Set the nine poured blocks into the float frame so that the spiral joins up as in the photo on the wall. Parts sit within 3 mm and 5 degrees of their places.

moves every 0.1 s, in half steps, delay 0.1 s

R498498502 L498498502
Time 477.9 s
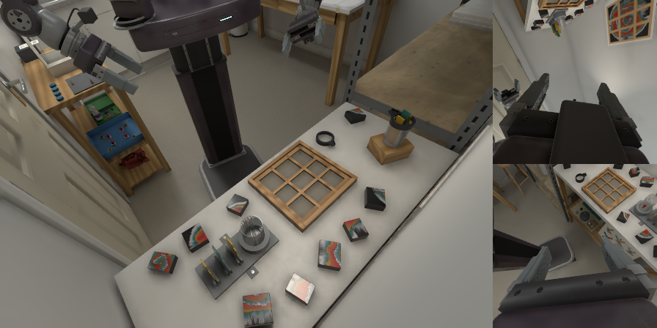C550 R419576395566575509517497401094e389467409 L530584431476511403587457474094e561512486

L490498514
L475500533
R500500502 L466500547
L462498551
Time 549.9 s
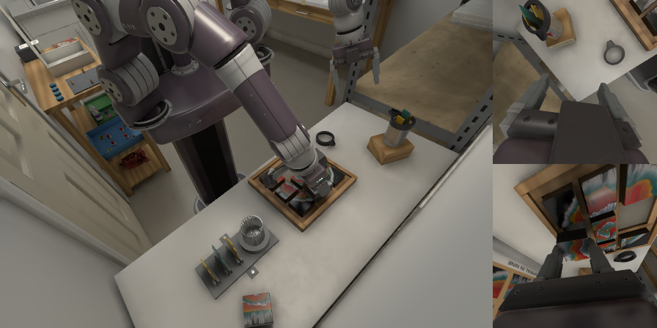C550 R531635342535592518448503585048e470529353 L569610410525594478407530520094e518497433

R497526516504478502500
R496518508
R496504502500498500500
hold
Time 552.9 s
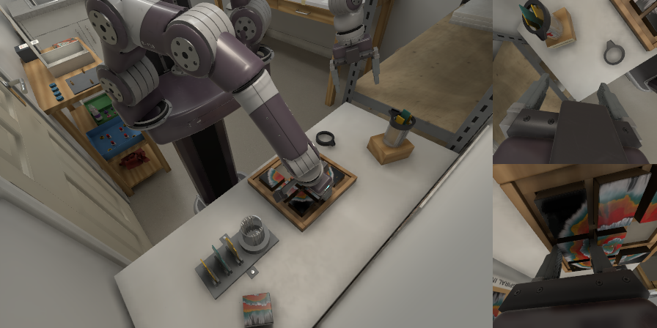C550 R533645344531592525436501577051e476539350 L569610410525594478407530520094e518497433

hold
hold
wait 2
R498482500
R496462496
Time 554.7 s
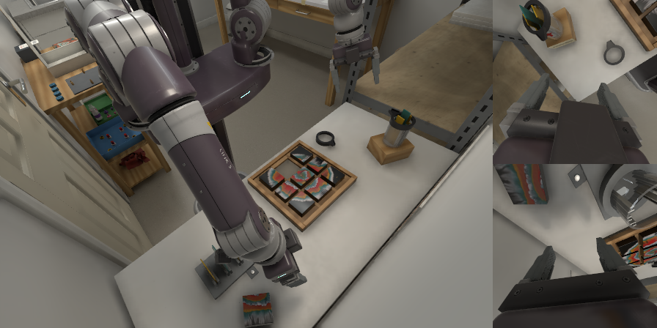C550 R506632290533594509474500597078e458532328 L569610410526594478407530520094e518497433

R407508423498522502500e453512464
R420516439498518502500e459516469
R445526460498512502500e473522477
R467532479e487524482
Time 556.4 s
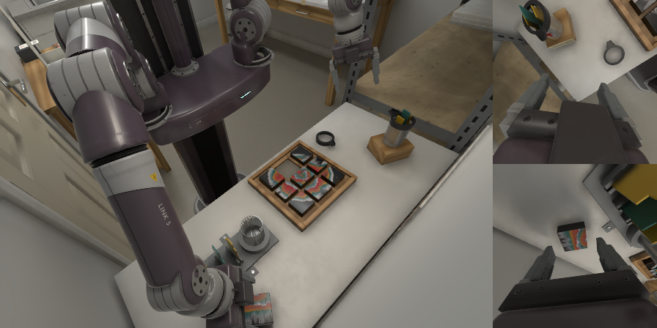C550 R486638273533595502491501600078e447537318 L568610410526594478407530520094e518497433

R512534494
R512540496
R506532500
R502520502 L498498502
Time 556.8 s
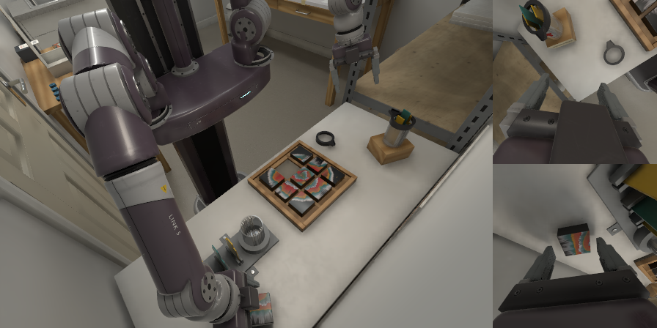C550 R488644272532595503491500600078e449542316 L568610410526594478407530520094e518497433

R500508502
hold
hold
R500498502500500500468
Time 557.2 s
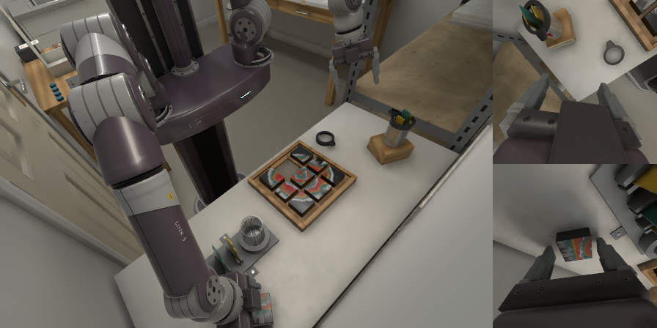C550 R488647272533595503491501600078e449544316 L568610410526594478407530520094e518497433

hold
hold
R498500500
hold
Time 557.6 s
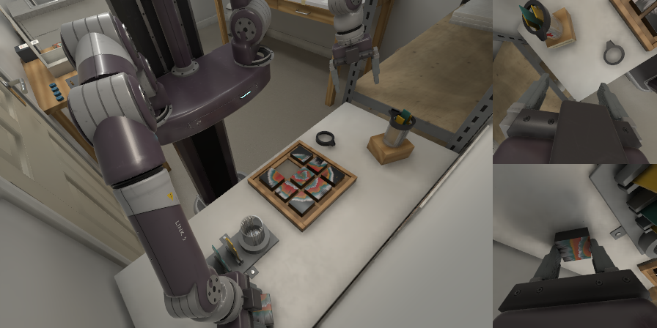C550 R488647272533595503491500600055e449544316 L568610410526594478407530520094e518497433

hold
hold
R502472504
R510446510500504498500
R535434527500524494500
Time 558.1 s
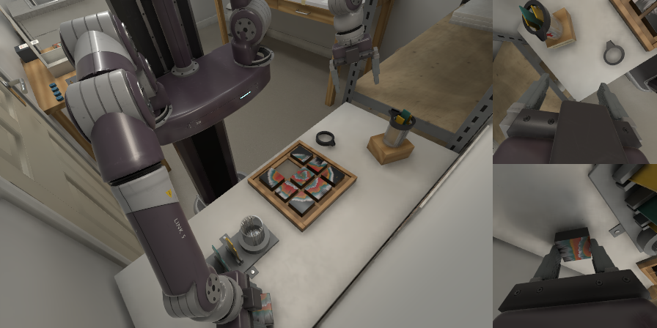C550 R489643272533594502491501600055e449543316 L568610410526594478407530520094e518497433

R564438546498548488500
R584454565499564484500
R591472579503574482500
R583488587507578480500
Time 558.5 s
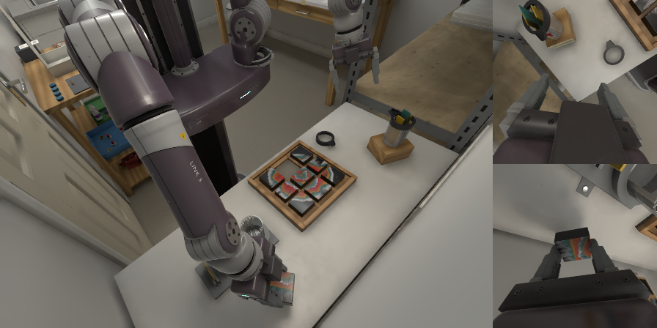C550 R502633282539591488528501596055e453530327 L568610410526594478407530520094e518497433

R575494592511578482500
R563496596515578483500
R553498600517578483500
R543498603520578487500
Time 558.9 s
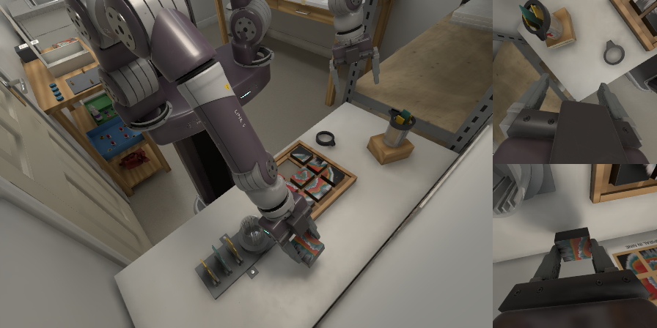C550 R517632302538588473576488564055e463525341 L569610410526594478407530520094e518497433

R531500605522578491500
R522502607522578495500e568472556 Le498500500
R512502610520578499500
R498500612520580503500
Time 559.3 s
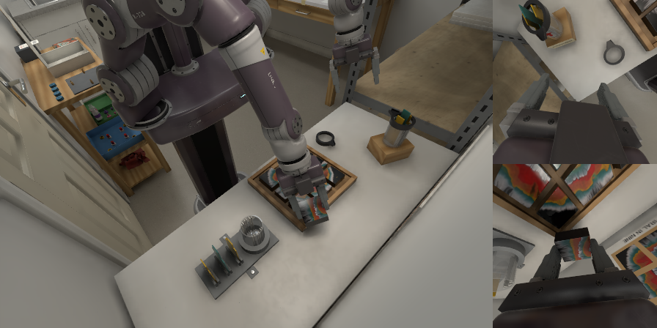C550 R523632323524591467597478511055e475520355 L569610410526594478407530520094e518497433

R486504615518580507500
R478504617516578513500
R470506619515576520500
R468512611511568520500
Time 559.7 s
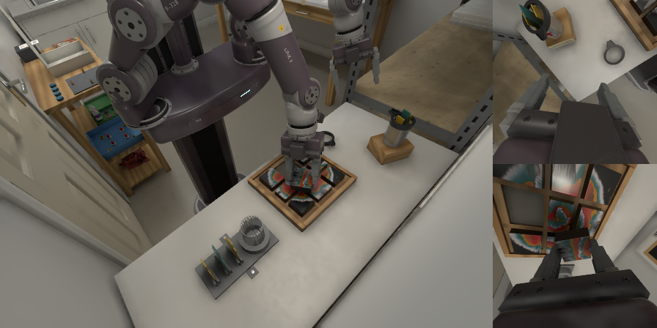C550 R520632348498595470588487453055e484519369 L569610411526594478407530520094e518497433

R467522595507558520500
R474532563504538514500
R485534533504520508500
R494522510502508504500
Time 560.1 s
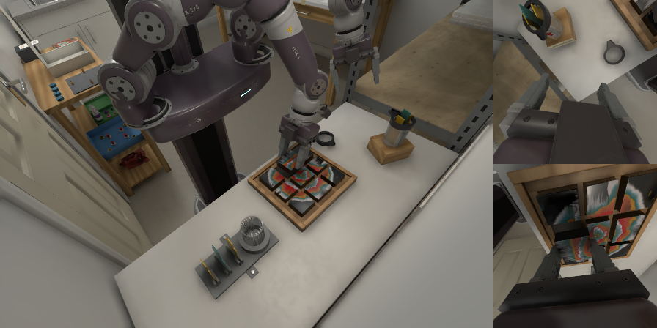C550 R514638365476595478566499425055e489524378 L569610411525594478407530520094e518497433

R498508500
hold
R498498498500500498500
hold
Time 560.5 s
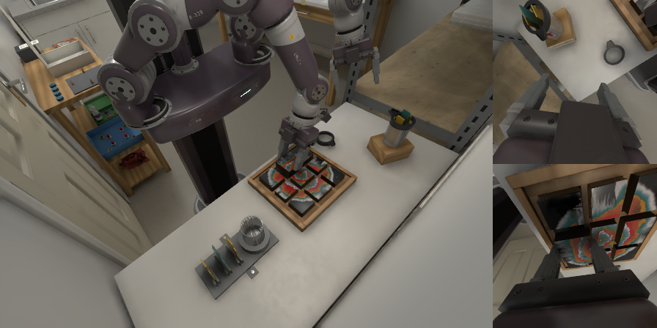C550 R514640366475594479565500424055e491527378 L569610410525594478407530520094e518497433

R498498500
R494500502502500500500
R490502506502500502500
R490508504
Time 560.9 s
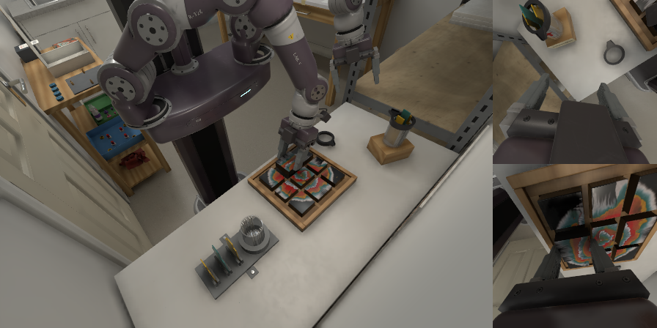C550 R513640366475595480564501424055e491527378 L569610411525594478407530520094e518497433

R494512502
hold
R498502500
hold
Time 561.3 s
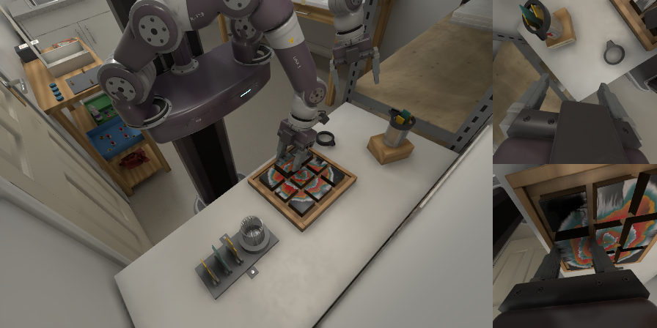C550 R513642367474595480565501424055e491528378 L569610411525594478407530520094e518497433

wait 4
R496498498
hold
hold
hold
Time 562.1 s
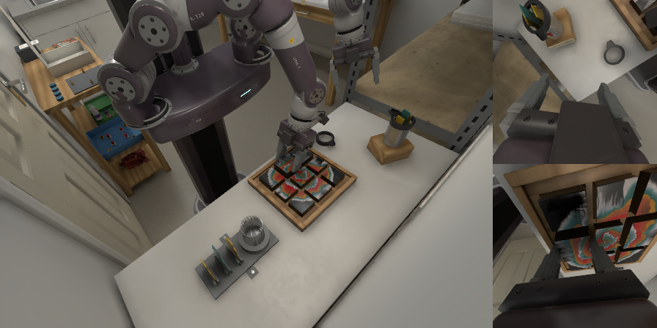C550 R512642366474595480565501424055e491528378 L569610411525594478407530520094e518497433

R498498502502502500500
R498500502
R498504500
R498508500
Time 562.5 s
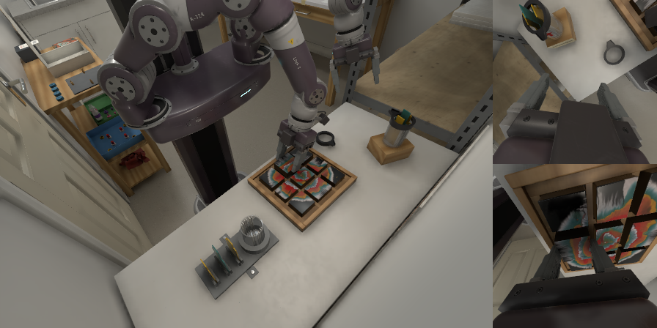C550 R512642367474595481564502423055e491528378 L569610411525594478407530520094e518497433

R498510500
R496510502
R496506502
hold
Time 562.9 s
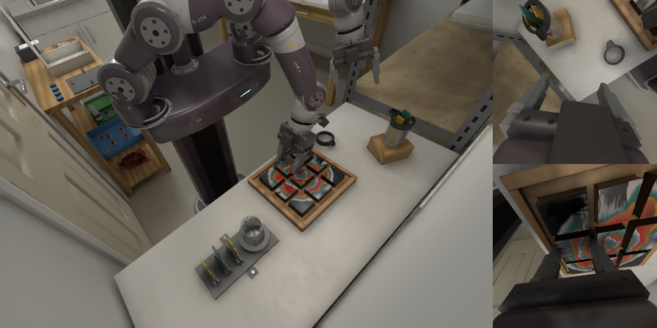C550 R512644367474595481564502423055e492530378 L569610410525594478407530520094e518497433

hold
hold
R496498500500500500510
R496498500500500500503
R498490500
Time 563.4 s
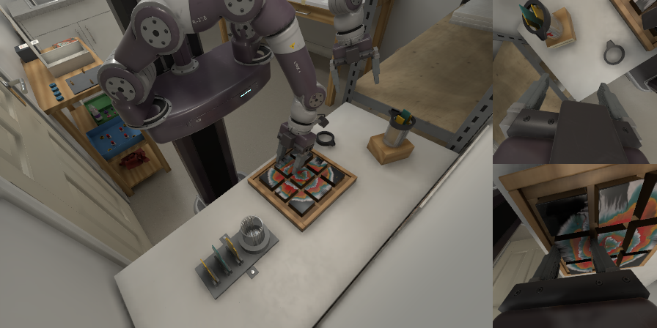C550 R512645367474595481564502423063e492530378 L569610410525594478407530520094e518497433

R498472500
R496452498
R490434494
R475422483
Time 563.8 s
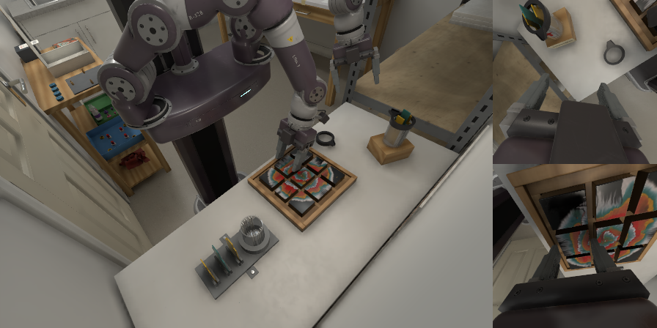C550 R512639366474595481564502423058e490526378 L569610410525594478407530520094e518497433

R457412467
R440416450500500502536
R426430438
R416448431
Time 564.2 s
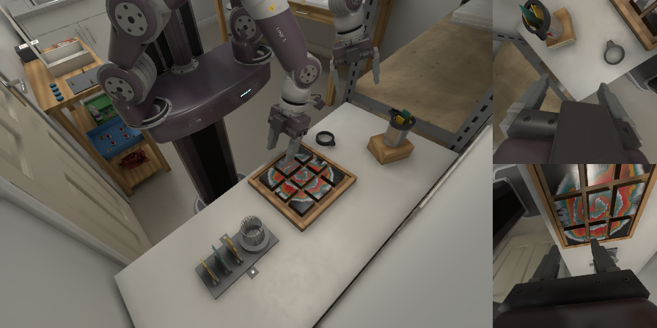C550 R505623360475595481564502423059e479512374 L569610411525594478407530520094e518497433

R410462427
R414478431
R422488439
R436496450
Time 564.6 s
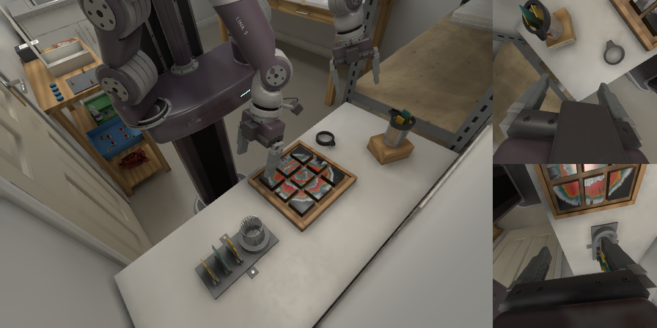C550 R488615346475595482564502423094e466502367 L569610411525594478407530520094e518497433

R453498462
R469500475
hold
hold
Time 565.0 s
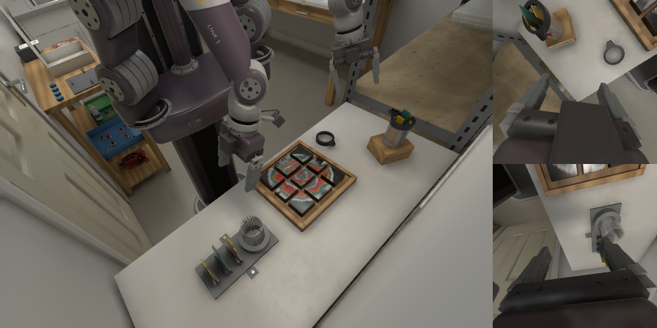C550 R478614338474595482564502423094e461500362 L568610410525594478407530520094e518497433

hold
hold
R496498500
hold
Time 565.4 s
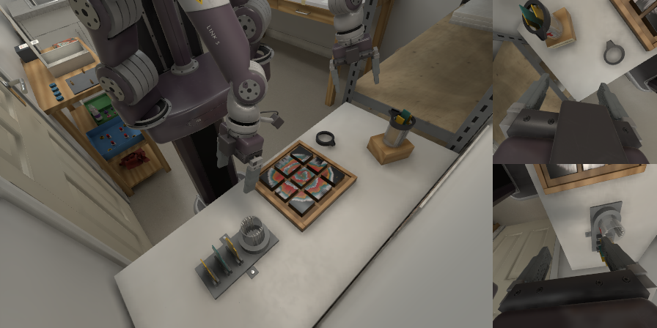C550 R477614337474595481564502423094e461500362 L569610410525594478407530520094e518497433

hold
hold
hold
hold
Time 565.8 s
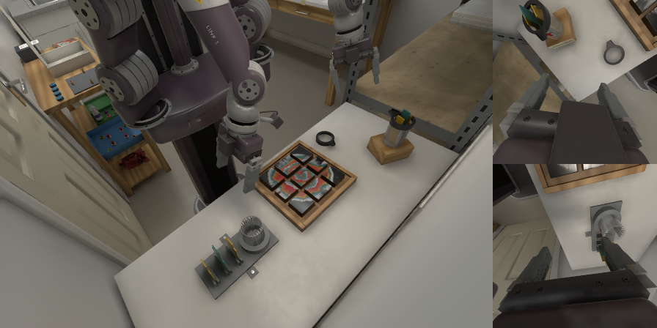C550 R477614337474595481564502423094e461500362 L569610410525594478407530520094e518497433

hold
hold
hold
hold
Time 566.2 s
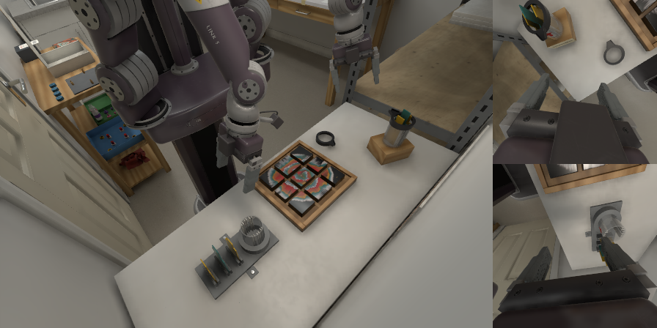C550 R477614337474595481564502423094e461500362 L569610410525594478407530520094e518497433

done
